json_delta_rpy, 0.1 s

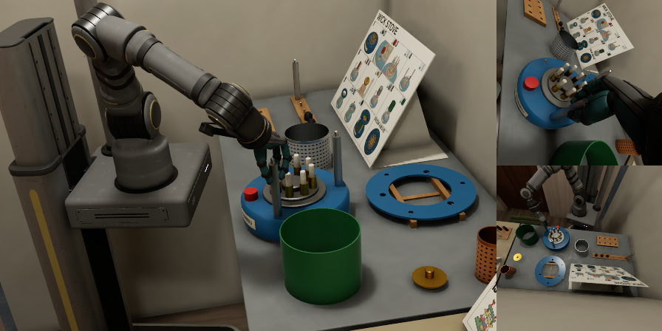R 388 -187 149, 1 0 -100, 57 82 0, 12, tips 13 26 105, 20 50 106, 5 51 105. Base. Camera 541 -1245 734, -17 87 -46, 99 13 -10

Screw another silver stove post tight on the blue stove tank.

{"arm": {"position": {"x": 0.1, "y": -0.3, "z": 0.1}, "rotation": {"roll": 0.0, "pitch": 0.0, "yaw": -10.3}, "grip": 0.00, "thumb": {"thumb_x": 0.2, "thumb_y": 1.3, "thumb_z": -0.1}, "index": {"index_x": -0.1, "index_y": -1.2, "index_z": -0.3}}}
